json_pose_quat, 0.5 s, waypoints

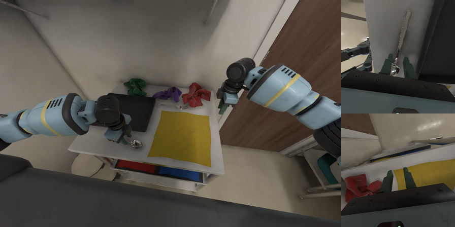R 592 -181 99, 0 0 -100, -100 2 0, 29. L 400 253 31, 0 0 -100, 99 -15 0, 29. Base. Head 8 50. Camera 177 11 517, 64 9 -76, 15 -99 0
{"right": {"position": [0.592, -0.181, 0.099], "rotation": [0.000, 0.701, -0.713, 0.002], "gripper": 0.029}, "left": {"position": [0.400, 0.253, 0.031], "rotation": [0.002, 0.759, 0.651, 0.001], "gripper": 0.029}, "base": [0.000, 0.000, 0.000], "head": [0.146, 0.867]}

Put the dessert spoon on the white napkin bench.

{"right": {"rotation": [0.000, 0.702, -0.712, 0.002]}, "left": {"position": [0.398, 0.251, 0.007]}}
